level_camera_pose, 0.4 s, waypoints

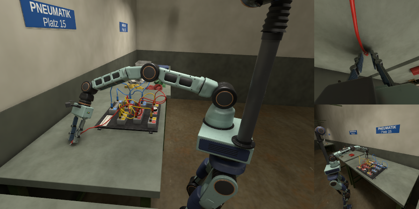R -424 533 786, -25 88 -41, 85 0 -53, 28. Base. Camera 1445, 2 38 93, 100 -4 0
R394633447475588459585500447028 B500500500

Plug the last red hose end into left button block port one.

R394633447475588459585500447000
